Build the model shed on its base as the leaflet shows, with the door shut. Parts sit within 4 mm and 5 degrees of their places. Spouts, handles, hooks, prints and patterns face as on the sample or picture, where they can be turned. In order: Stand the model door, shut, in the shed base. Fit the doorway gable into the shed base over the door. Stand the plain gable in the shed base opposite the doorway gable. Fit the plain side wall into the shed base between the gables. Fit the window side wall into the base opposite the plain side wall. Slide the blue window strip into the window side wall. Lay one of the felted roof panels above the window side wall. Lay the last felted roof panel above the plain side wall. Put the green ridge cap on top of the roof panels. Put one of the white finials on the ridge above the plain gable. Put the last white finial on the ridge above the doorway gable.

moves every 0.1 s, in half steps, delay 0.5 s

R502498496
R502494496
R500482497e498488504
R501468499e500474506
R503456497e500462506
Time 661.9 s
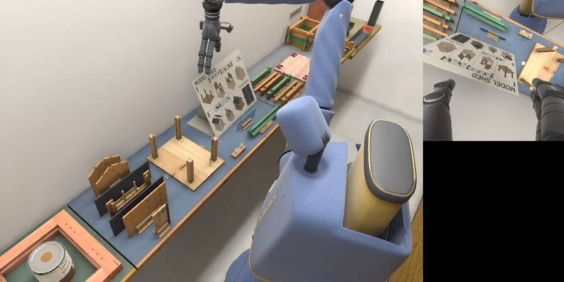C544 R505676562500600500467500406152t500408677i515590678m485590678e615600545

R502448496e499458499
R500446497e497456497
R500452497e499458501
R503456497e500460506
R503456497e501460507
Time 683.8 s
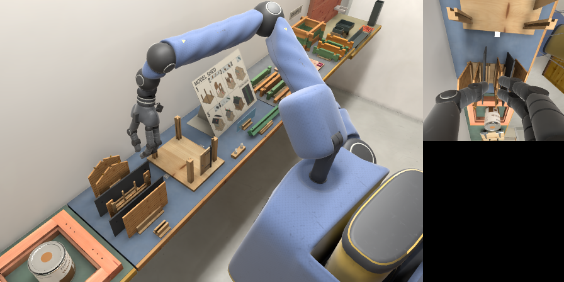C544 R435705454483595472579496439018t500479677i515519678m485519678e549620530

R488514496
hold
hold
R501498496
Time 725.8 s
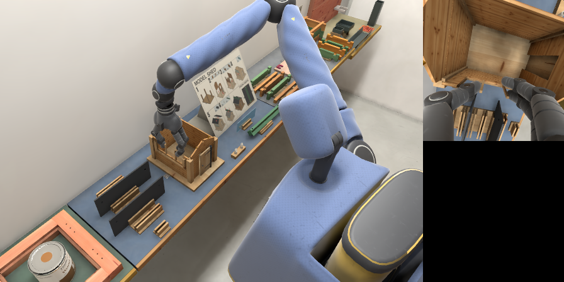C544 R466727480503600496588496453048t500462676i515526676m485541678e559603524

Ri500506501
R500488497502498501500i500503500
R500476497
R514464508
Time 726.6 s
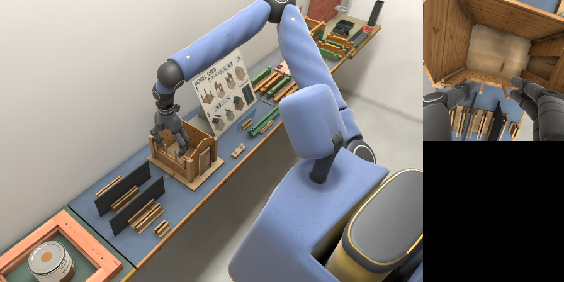C544 R466726480502600497589497454070t500453676i515545678m485546678e560602523

R583484569500506497500t500512500i500488500m500488500e596502529
R583484569500506497500t500512500i500488500m500488500e595504525
R582488568501506498500t500511500i500488500m500489500e593506521
R582490568501506498500t500511500i500488500m500488500e594508519
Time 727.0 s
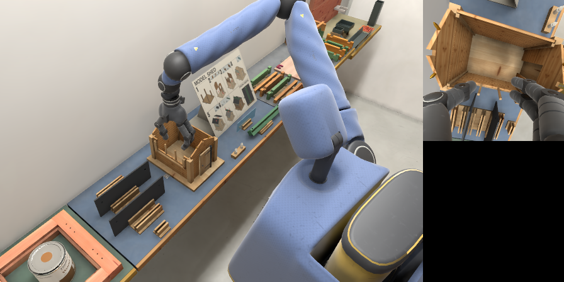C544 R474719487502600497588497453070t500453676i515546678m485546678e574599527

R583496569502506497500t500511500i500488500m500489500e591514517
R580500569502506497500t500501500i500499500m500499500e586518516
R582506568501506498500t500504499i500496499m500497499e586522516
R583510569501506498500t500504500i500496500m500495500e586524516
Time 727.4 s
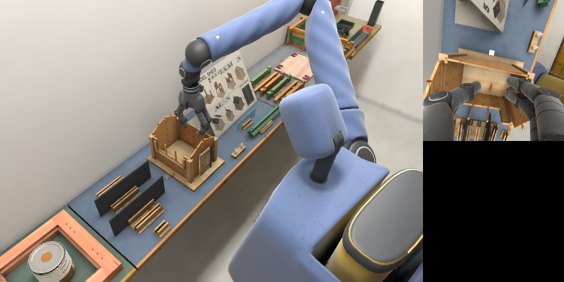C544 R491716502502600496586497449045t500466676i515533678m485533678e595599532

R582514568501506498500t500504500m500496500e583528513
R582518568502506497500t500503501m500496501e580532511
R582522568502506497500t500502499i500498499m500498499e575536510
R580524567501506498500t500501500i500499500m500499500e577536509
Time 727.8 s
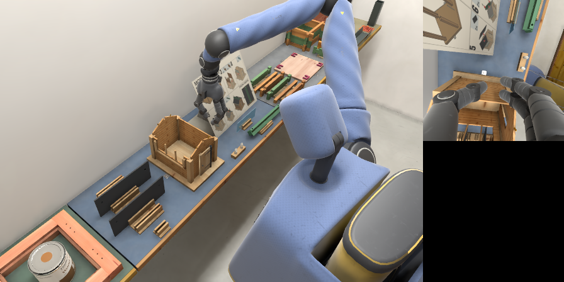C544 R509716517502600496584496445026t500475676i515523678m485524678e615603536

R580526567501506498500t500503499i500497499m500498499e575538507
R577530564t500506498i500494499m500495499e568540507
R571534559502504497500t500500501i500500501m500500501e562542508
R553540543i500502501m500501501e541538509
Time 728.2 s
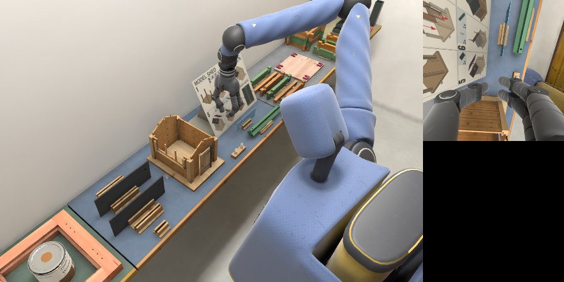C544 R526720532502600496581496442017t500479676i515519678m485519678e632609538

R532546524501504498500e521534511
R513542510
R503528502503500500500
R498512499
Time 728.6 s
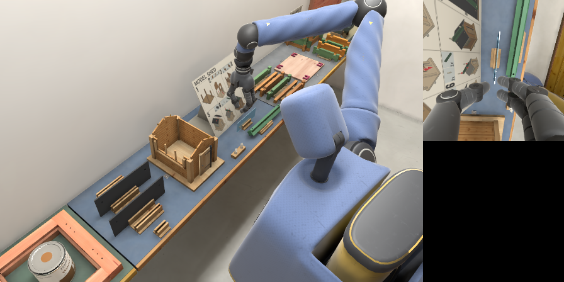C544 R543727546502600496579496439009t500484675i515515677m485516677e648617539

hold
hold
R500508497
R501522496500502500500
